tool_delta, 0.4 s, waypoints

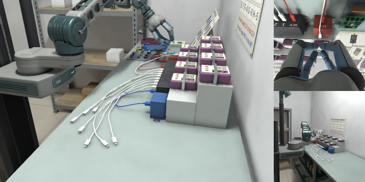R 175 317 1289, 64 74 -20, 69 -44 58, 16, tips 0 -18 156, 16 0 156, 0 17 156, -20 0 156. Base. Camera 1276, 0 44 90, 100 1 0

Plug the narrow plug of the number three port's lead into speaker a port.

R505497513500500500506t500498501i504500502m500503502r500500501 B500500500
